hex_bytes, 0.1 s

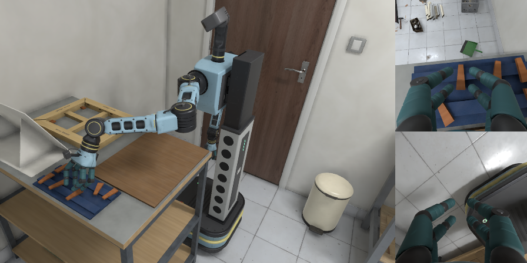R 189 1261 1664, 0 100 0, 44 0 -90, 20, tips 19 -18 131, 19 18 131, -19 18 131, -19 -18 131. L -376 727 749, -31 85 -42, -80 0 60, 27, tips 19 22 131, 19 -21 131, -19 -22 131, -19 22 131. Base. Camera 1634, 4 53 85, 100 -8 0

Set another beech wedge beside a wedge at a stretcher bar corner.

800800800800800800D298008008008008008008008008008008008007D68008428087FE7F5C2F800800800800800800800800800800800800800800800
